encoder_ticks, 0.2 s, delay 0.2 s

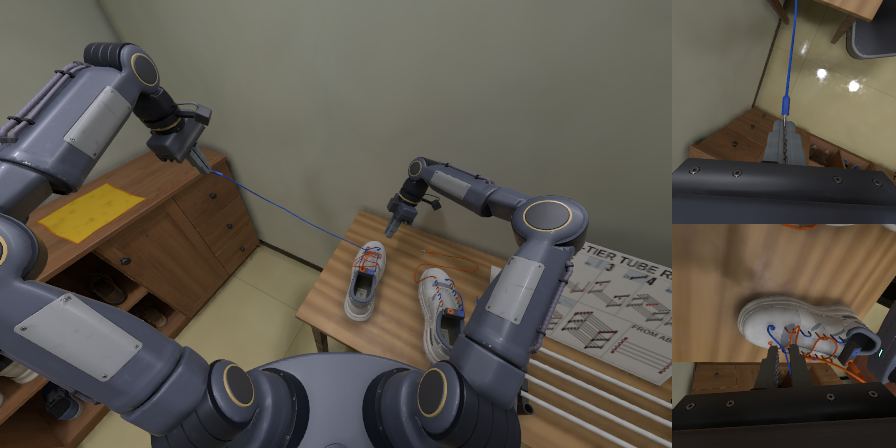R joints 24 52 41 71 -29 84 113, 522 -177 958, -28 33 -90, -95 1 30, 13. L joints 34 24 56 61 -40 94 -92, 521 326 1214, 21 -6 -98, -96 18 -22, 2. Torso joints 527. Base. Head 0 49. Camera 51 0 1538, 66 0 -75, 0 -100 0
2320,2642,2516,2854,1720,3004,3335,13,2438,2326,2680,2746,1597,3123,1003,2,527,0,0,2048,2048,2602

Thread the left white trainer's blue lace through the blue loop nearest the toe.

2319,2642,2516,2854,1720,3005,3335,13,2437,2327,2680,2745,1597,3123,1003,0,527,0,0,2048,2048,2602
